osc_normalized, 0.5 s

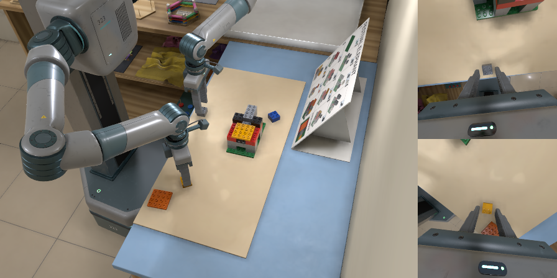R 514 -298 50, 0 0 -100, 67 -75 0, 46. L 423 1 50, 0 0 -100, 11 -99 0, 46. Camera 1011 -942 1142, -34 56 -76, 90 43 -8

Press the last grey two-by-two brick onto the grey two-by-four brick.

[0.000, 0.000, 0.000, 0.000, 0.000, 0.000, 0.28, -0.006, 0.004, -0.153, 0.000, 0.001, 0.013, 0.28]
